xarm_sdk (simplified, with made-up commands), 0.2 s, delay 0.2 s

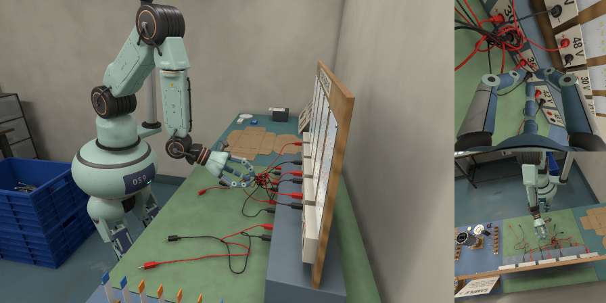R 489 111 130, 77 44 -45, 63 -64 45, 22, tips 0 -19 147, 17 9 147, -16 9 147. Base. Camera 860 -543 556, -52 75 -40, 82 57 -1
arm.set_servo_cartesian([489.5, 111.2, 129.6, 135.6, -50.5, 81.5])
arm.set_gripper_position(131)
arm.move_thumb(0.0, -18.8, 146.7)
arm.move_index(16.5, 9.3, 146.7)
arm.move_middle(-16.5, 9.4, 147.0)
base.move(0.0, 0.0, 0.0)

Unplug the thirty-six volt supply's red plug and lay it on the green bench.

arm.set_servo_cartesian([508.6, 123.5, 99.9, 132.5, -51.9, 81.2])
arm.set_gripper_position(129)
arm.move_thumb(0.0, -18.2, 146.2)
arm.move_index(15.9, 9.5, 146.7)
arm.move_middle(-16.5, 9.3, 147.1)
